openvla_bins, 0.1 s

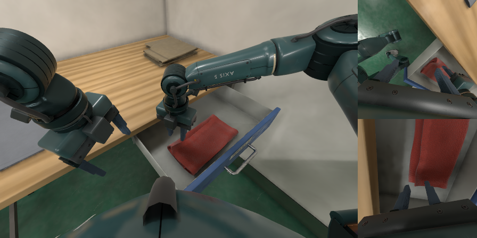R -7 52 498, 1 69 72, 89 32 -32, 36. L -146 67 323, 15 59 79, 34 -79 52, 90. Base. Head -5 46. Camera 1182, 0 -69 -72

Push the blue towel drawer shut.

135 124 125 129 132 133 84 128 128 128 128 128 128 209 128 128 128 128 128
